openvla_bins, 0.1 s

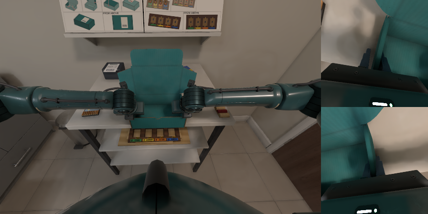R 100 18 562, -1 21 98, 100 -4 1, 9. L -130 26 558, -10 21 97, 99 -1 10, 24. Base. Head -1 44. Camera 431, 0 -72 -70

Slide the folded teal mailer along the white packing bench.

128 128 128 128 128 128 0 128 128 128 128 128 128 55 128 128 128 128 128
